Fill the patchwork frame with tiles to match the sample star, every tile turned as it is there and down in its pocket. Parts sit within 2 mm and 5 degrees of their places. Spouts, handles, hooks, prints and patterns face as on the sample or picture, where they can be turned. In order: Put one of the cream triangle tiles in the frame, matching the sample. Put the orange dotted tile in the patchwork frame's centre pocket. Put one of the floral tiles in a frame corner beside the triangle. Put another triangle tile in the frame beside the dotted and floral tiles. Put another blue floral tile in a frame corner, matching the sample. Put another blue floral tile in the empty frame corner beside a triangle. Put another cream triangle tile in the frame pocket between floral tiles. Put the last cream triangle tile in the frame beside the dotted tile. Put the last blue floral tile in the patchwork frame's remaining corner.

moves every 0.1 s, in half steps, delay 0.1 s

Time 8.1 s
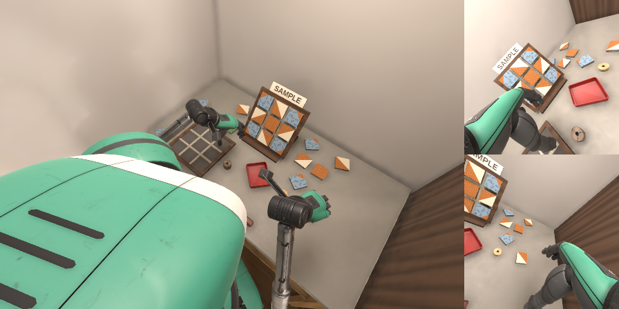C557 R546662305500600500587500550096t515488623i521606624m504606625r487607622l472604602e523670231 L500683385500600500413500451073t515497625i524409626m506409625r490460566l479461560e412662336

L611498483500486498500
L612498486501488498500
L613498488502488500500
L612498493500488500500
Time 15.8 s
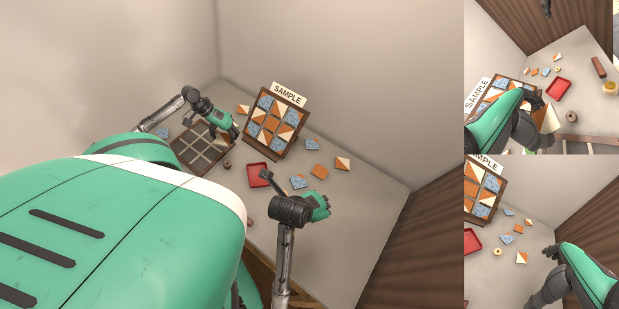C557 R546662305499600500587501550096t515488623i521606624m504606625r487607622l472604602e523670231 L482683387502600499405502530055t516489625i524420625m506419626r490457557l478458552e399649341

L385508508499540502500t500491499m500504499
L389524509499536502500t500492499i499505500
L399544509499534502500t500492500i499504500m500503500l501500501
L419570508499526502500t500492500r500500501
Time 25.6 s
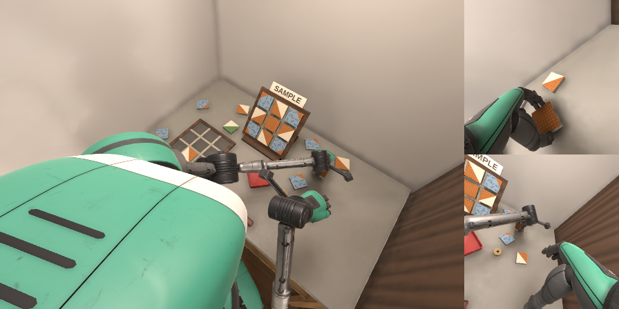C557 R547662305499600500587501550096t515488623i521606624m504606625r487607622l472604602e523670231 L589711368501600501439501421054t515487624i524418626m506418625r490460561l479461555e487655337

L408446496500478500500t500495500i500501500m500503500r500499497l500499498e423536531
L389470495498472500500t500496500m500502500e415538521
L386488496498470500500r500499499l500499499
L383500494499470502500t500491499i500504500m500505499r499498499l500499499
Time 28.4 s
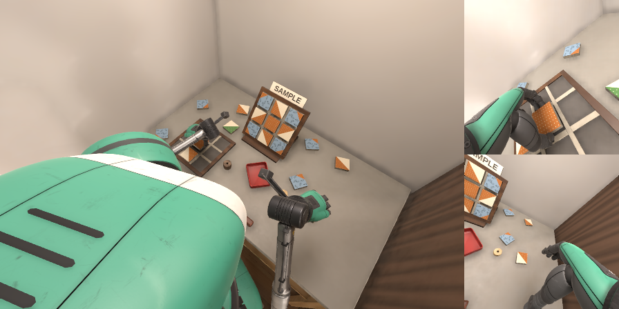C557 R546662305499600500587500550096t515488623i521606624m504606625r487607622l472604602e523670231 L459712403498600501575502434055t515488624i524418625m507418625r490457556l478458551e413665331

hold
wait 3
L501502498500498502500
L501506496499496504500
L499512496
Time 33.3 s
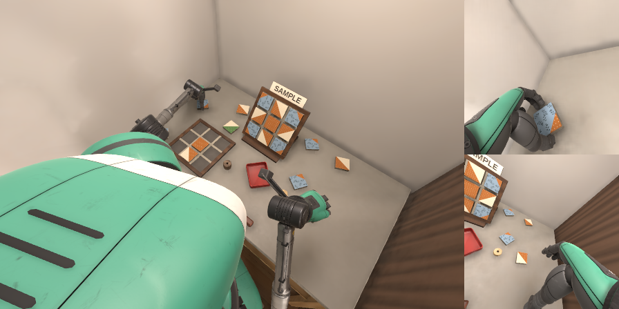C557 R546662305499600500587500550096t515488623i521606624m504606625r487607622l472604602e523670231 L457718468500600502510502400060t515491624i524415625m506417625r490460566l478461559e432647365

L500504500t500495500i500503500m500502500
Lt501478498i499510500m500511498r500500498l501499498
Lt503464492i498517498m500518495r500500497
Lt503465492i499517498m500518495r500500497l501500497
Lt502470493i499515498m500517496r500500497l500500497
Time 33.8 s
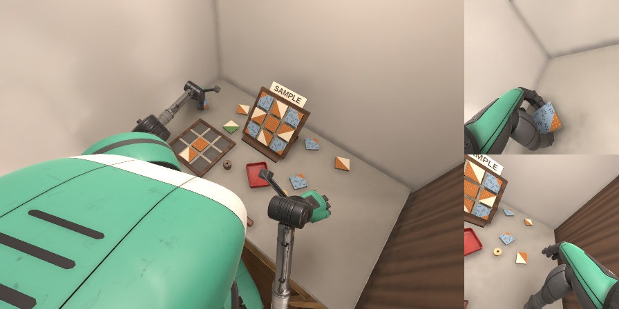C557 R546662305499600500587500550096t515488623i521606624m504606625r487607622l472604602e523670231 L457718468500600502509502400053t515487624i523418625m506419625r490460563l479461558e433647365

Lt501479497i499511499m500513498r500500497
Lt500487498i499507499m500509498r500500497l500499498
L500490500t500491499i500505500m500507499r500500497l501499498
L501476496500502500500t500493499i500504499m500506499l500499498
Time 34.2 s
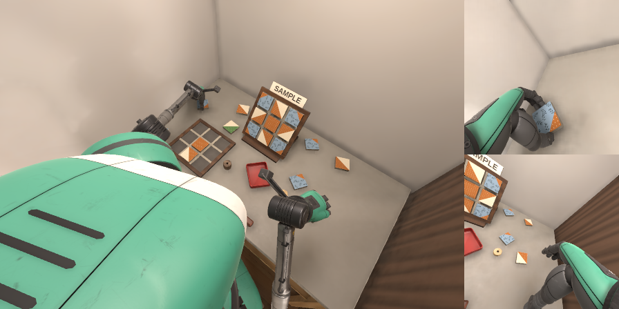C557 R546662305499600500587500550096t515488623i521606624m504606625r487607622l472604602e523670231 L457718468500600502509502400054t515488624i524419625m506419625r490460560l479460554e432647365

L501456481500506500500t500494500i500503500m500504500r500499498l500499498
L501446461500510500500t500495500i500502500r499498500l500499500
L503452431500518500500i500501500m500503500l500500501
L506466408500524500500t500492500i500503500m500505499r500499501
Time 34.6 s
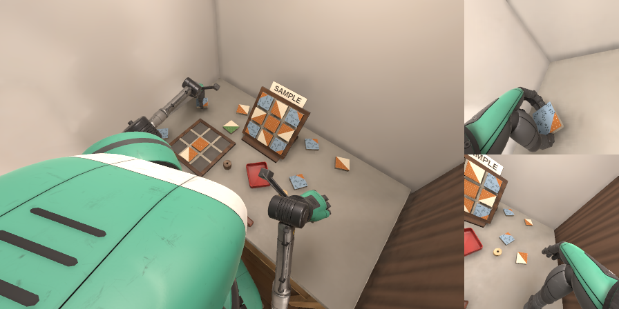C557 R546662305499600500587501550096t515488623i521606624m504606625r487607622l472604602e523670231 L457709463500600502504502400056t515489624i524419625m506419626r490459558l479459553e419647360

L506482393498528500500t501490499r500499500
L505492389498528499500t501489499i499504500m500506499r500499498l500500499
L503498390498528499500l500499498
L504500392498528499500r500499498e438494435
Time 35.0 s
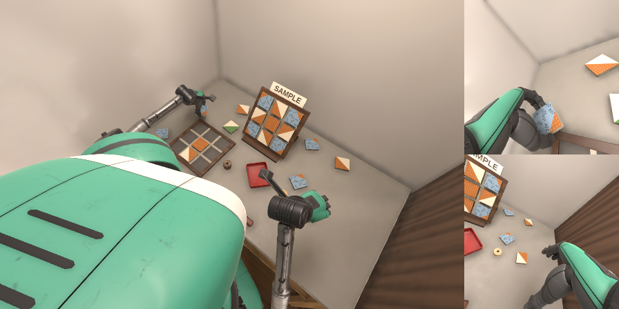C557 R546662305499600500587501550096t515488623i521606624m504606625r487607622l472604602e523670231 L458706441500600503485503401055t515489624i524418625m507419626r490458558l478459553e402648346

L504502392498530500500t500491500i500504500
L504502392498530500500t500492500m499505499
L505502389498528499500i500503500
L506500391498528499500r500501501
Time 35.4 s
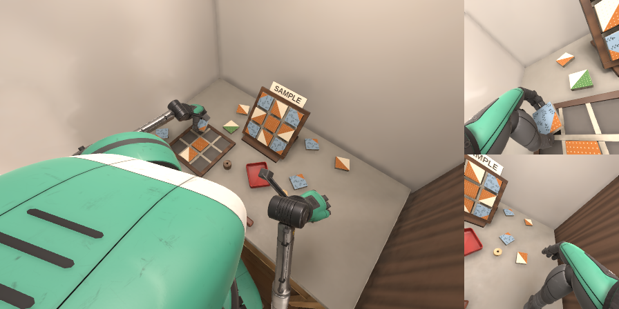C557 R546662305499600500587501550096t515488623i521606624m504606625r487607622l472604602e523670231 L459706419500600502465502406055t515489625i524419626m506419626r490457556l478458552e391646332

L504500392498528500500t500489499i500504500m500506499
L504502392498528500500t500487499i500505500m500507499e473492424
L506504393498528499500t500486499r500499499e489512406
L505506398500528498500t500488499e501520397
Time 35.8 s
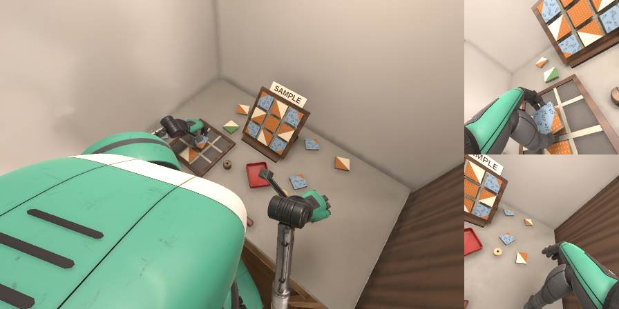C557 R546662305499600500587501550096t515488623i521606624m504606625r487607622l472604602e523670231 L460706396500600501447501415055t515489625i524419626m506419626r490458557l478458552e386645316

L505512412500524498500t500490499i500504499m500506499e510520407
L503518431498518500500t500491499e508508432
L504522458498512500500t500492499i500503499m500505499e504500466
L501522481
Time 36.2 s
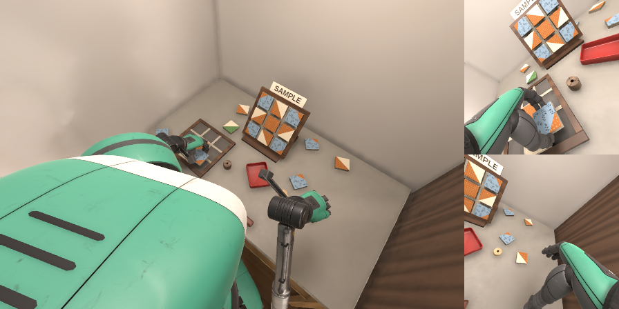C557 R546662305499600500587500550096t515488623i521606624m504606625r487607622l472604602e523670231 L461709379501600501434501425055t515489624i524419625m506419626r490457556l478458552e387647301

L500516494t500493499m500504499r500501501l501501501
Li500502500
Lt500493500r500501501
Ll500500501
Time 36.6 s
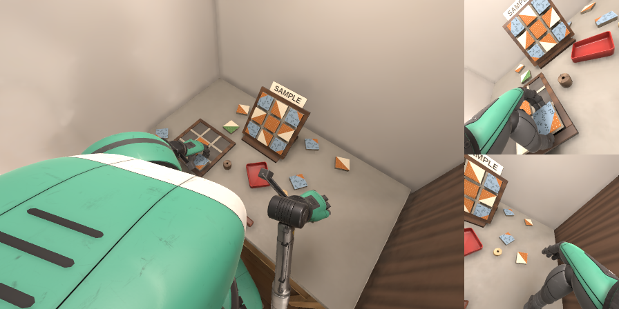C557 R546662305499600500587500550096t515488623i521606624m504606625r487607622l472604602e523670231 L461712378501600500433501425055t515489624i524419625m506419625r490458557l479459552e387647300

Lt500491500i499503500
Lt500490499m500505499
Lt501489499i500504500m500506499r499499499l500500499
Ll500499498
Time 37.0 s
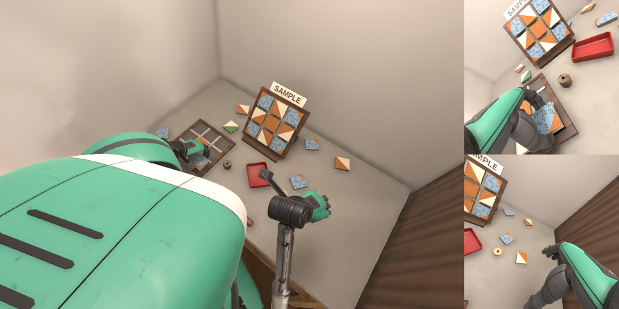C557 R546662305499600500587500550096t515488623i521606624m504606625r487607622l472604602e523670231 L461712378501600500433501425055t515489624i524418625m506419625r490458558l478459553e387647300

Lt500491499
hold
Lt500492500i499503500m500505499
L500500500t500493500l501501501
L499504502502502501500r500500501
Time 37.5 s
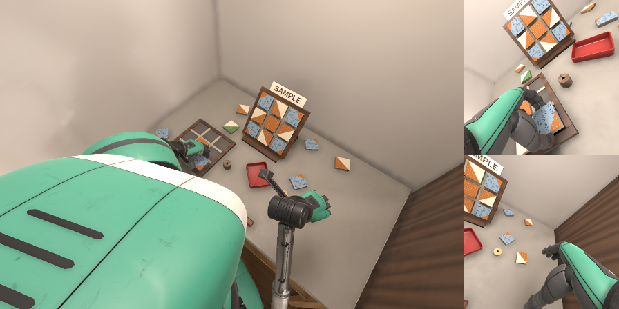C557 R546662305499600500587500550096t515488623i521606624m504606625r487607622l472604602e523670231 L461712378501600500433501425055t515489624i524419625m506419625r490457557l478458551e387647300

L497508505503504503500t500491499i500503500
L499514502t500489499i500504500m500506499
L500518500r500500499l500499499
L500514500
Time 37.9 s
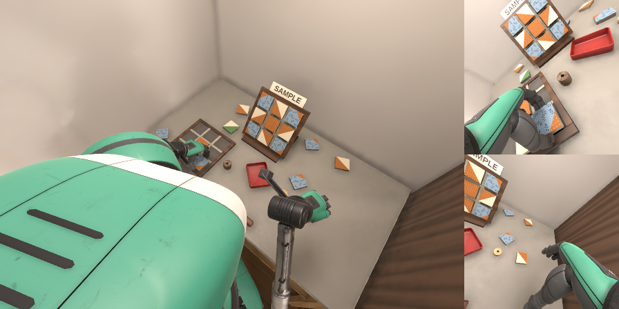C557 R546662305499600500587500550096t515488623i521606624m504606625r487607622l472604602e523670231 L461715378499600501432500427055t515489624i524419625m506419625r490457558l478459552e388648301

L498508500t500491500
L500504500i500503500
L500502500t500492500m500505500
Lt500491499m500505499
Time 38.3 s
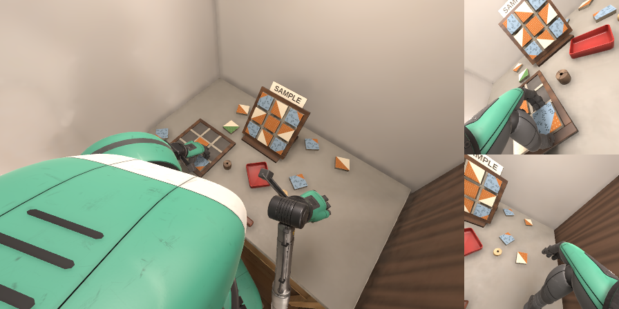C557 R546662305499600500587500550096t515488623i521606624m504606625r487607622l472604602e523670231 L461716378499600501432500427055t515489625i524418625m506419625r490458557l478458551e388648301

Lt500490499i500504500
R502498500 Lt500493500i500503500m500504499
R507496496500498500500 L500500500502498500500t500498500i500501500m500502500
R518494489500494500500 L502498500t500501500i500499500m500499500
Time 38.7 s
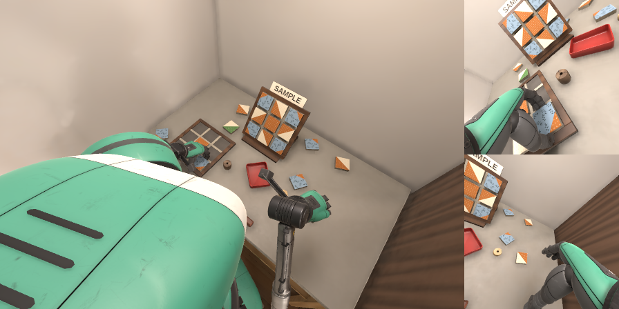C557 R547661305499600500586500551096t515488623i521606624m504606625r487607622l472604602e523670230 L461716378499600502432501426056t515489625i524418625m506419625r490458557l478458551e388648301

R534490481500486500500 L502500500501500498500t500501500i500498500
R549484475500482498500e539494474 Lt500502500i500498500m500498500
R555482472500480498500e561484462 L500496498500500500500t500502500i500497500m500497500
R553484472500482500500e567478454 L500490498t500506500i500494500m500493500r500501501l500501501
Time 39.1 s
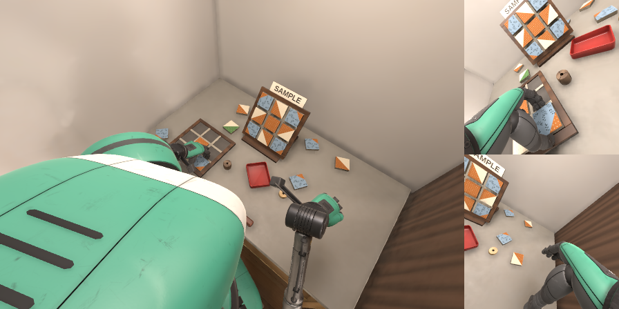C557 R556659300500600500580500560096t515488623i521606624m504606625r487607622l472604602e531669225 L461716378500600502432502426060t515491625i524416626m506416626r490458557l478458551e388648300

R538486480500486500500e552478462 L502480500t500507500i500493500m500492500r500502503l500500503
R523492486500492500500e533484475 L508472498498504500500t500505500r500502507l501502505
R511496493500496500500 L531466490499512502500l500501503
L558468484500520502500r500500504l501502503
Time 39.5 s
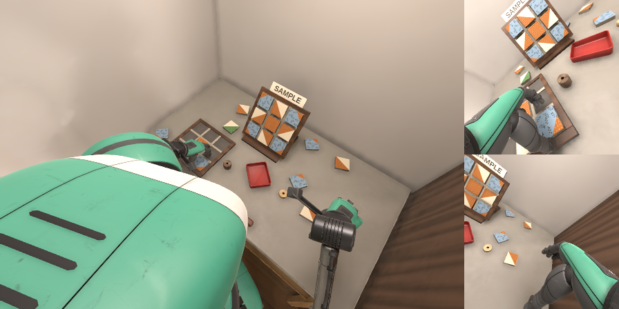C557 R562657297500600500575500566096t515488623i521606624m504606625r487607622l472604602e539665219 L463710377499600501430501429074t515498625i524409626m507409626r490460563l478460556e387647302

L585474477500528500500r500500502l501501503
L600484471500532500500r500500502
L608492469500534500500l500500502
L610496469500536500500
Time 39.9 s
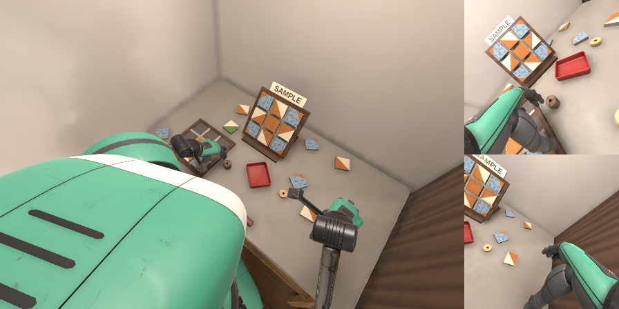C557 R562657297500600500575500566096t515488623i521606624m504606625r487607622l472604602e539665219 L483707372499600502416500446074t515498625i524409626m507409626r490460566l479461559e392653315

L609498467500536500500
L607498465498536500500
L606498463498536499500
L606498461500536498500
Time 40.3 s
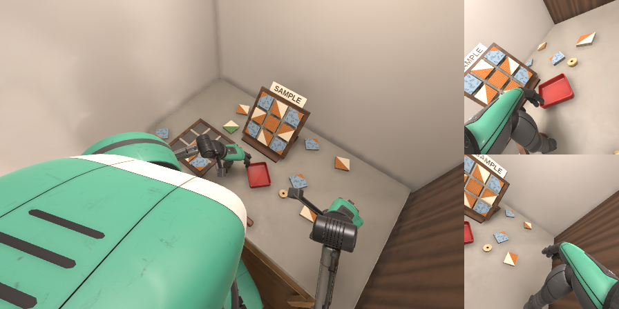C557 R562657297500600500575500566096t515488623i521606624m504606625r487607622l472604602e539665219 L506707365499600501405499469074t515498625i524409626m507409626r490460566l478461559e404659331

L604498455500536498500
L603500452500538500500
L602500448500538498500
L601498444500538498500e596524521
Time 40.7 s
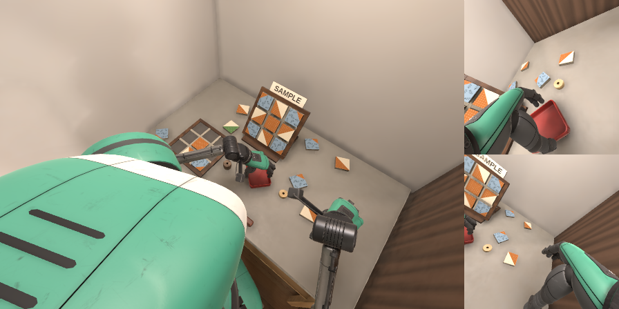C557 R562657297500600500575500566096t515488623i521606624m504606625r487607622l472604602e539665219 L528707355499600502400499496074t515498625i524409626m507409626r490460566l478461559e422664342

L598498438498538499500e599522510
L597498435498538499500
L595498433500538498500
L592498432500538498500
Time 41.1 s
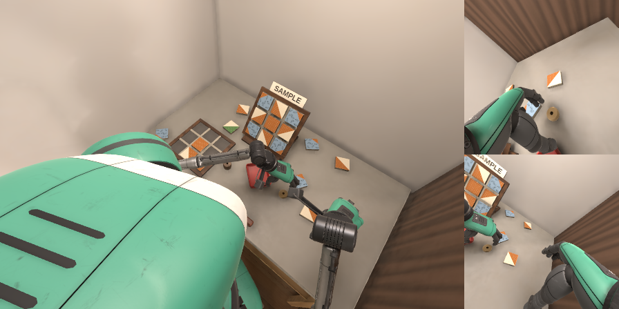C557 R562657297500600500575500566096t515488623i521606624m504606625r487607622l472604602e539665219 L548707342499600501403499523074t515498625i524409626m507409626r490460566l478461559e443667344

L590498430500538498500
L588500431500538498500
L579506437500534498500
L566510449500528498500
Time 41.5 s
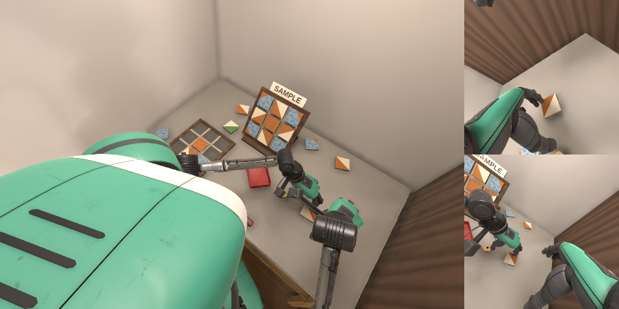C557 R562657297500600500575500566096t515488623i521606624m504606625r487607622l472604602e539665219 L566707328500600501413499549074t515498625i524409626m507409626r490460566l478461559e464665342

L543516467500518498500
L522516482500510498500
L506512492
hold
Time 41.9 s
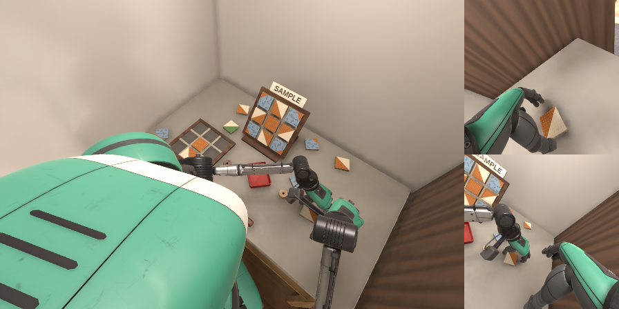C557 R562657297500600500575500566096t515488623i521606624m504606625r487607622l472604602e539665219 L572710323500600501418500557074t515498625i524409626m507409626r490460566l478461559e471664339

L500500500
hold
hold
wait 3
L499514502498502500500
